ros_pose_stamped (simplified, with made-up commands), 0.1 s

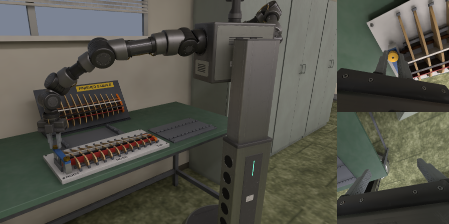R 492 -385 1128, 0 0 -100, 13 -99 0, 110. L 148 859 910, -1 0 -100, -35 -94 0, 23. Base. Camera -988 816 1383, 87 -39 -29, -41 -91 0
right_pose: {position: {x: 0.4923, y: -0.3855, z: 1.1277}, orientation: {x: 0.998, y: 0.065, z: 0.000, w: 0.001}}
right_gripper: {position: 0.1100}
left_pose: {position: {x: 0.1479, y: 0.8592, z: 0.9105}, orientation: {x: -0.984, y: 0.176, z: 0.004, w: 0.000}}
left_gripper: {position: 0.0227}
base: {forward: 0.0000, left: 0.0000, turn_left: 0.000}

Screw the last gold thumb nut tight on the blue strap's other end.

right_pose: {position: {x: 0.4924, y: -0.3858, z: 1.1275}, orientation: {x: 0.998, y: 0.065, z: 0.000, w: 0.001}}
left_pose: {position: {x: 0.1476, y: 0.8584, z: 0.9112}, orientation: {x: -0.983, y: 0.184, z: 0.004, w: 0.000}}
left_gripper: {position: 0.0357}
